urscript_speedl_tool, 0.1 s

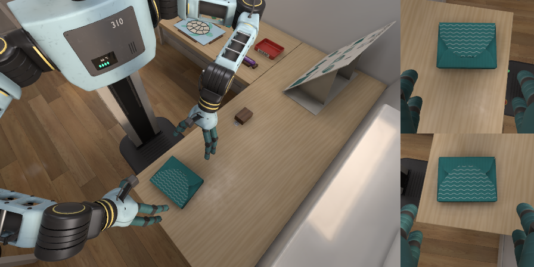R -155 527 90, 29 88 37, 79 0 -62, 112, tips 19 -66 131, 19 66 131, -19 66 131, -19 -66 131. L -18 528 267, -29 88 -37, -78 0 62, 112, tips 19 66 131, 19 -66 131, -19 -66 131, -19 66 131. Base. Camera 694, 0 87 49, 100 0 0

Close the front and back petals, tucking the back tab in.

halt
